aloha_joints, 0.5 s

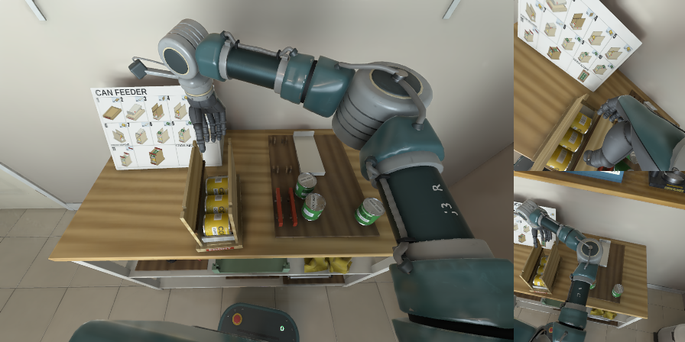R joints 98 -5 -86 74 88 -92 67, 478 207 1090, -44 -10 -89, 88 17 -45, 70, tips 15 4 124, 21 89 126, 3 90 126, -13 91 122, -28 92 108. Torso joints 731. Base. Head 9 52. Camera 128 13 1446, 61 10 -79, 16 -99 0
[1.717, -0.084, -1.507, 1.289, 1.527, -1.598, 1.172, 0.73, 0.015, 0.004, 0.124, 0.021, 0.089, 0.126, 0.003, 0.090, 0.126, -0.013, 0.091, 0.122, -0.028, 0.092, 0.108, 0.731, 0.000, 0.000, 0.000, 0.164, 0.903]

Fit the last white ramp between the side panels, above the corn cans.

[1.738, 0.171, -1.594, 1.465, 1.432, -1.568, 1.512, 0.73, 0.015, 0.005, 0.124, 0.021, 0.090, 0.126, 0.003, 0.090, 0.126, -0.012, 0.091, 0.122, -0.028, 0.093, 0.108, 0.729, 0.000, 0.000, 0.000, 0.164, 0.903]
